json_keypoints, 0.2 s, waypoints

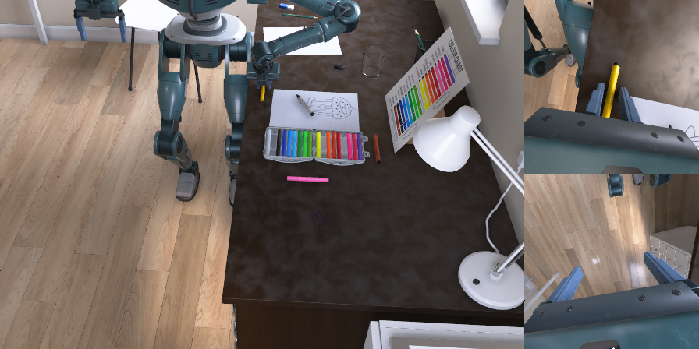R 400 -221 1064, -1 -1 -100, 0 100 -1, 110. L 193 243 766, -44 0 -90, 1 100 -1, 27. Base. Camera 1853 335 1937, -72 -4 -70, -6 100 1
{"right": {"points": [401.2, -220.3, 1184.0, 400.2, -286.3, 1064.5, 400.2, -156.3, 1063.5]}, "left": {"points": [245.6, 243.0, 873.8, 193.2, 266.6, 765.8, 192.7, 219.3, 766.1]}, "base": [0.0, 0.0, 0.000]}

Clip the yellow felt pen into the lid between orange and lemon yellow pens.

{"left": {"points": [245.6, 243.0, 873.8, 193.0, 257.5, 765.9, 192.7, 228.5, 766.1]}}
